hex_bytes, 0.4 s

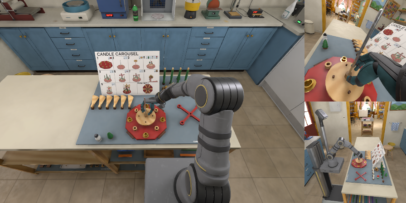R -34 618 413, -23 91 -33, -84 -2 55, 25, tips 13 21 104, 20 58 105, 5 59 105. Base. Head 0 52. Camera 721, 0 78 62, 100 0 0

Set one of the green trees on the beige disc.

8C598261D882756665A387FE7E88007F381B800801810800800800800800800
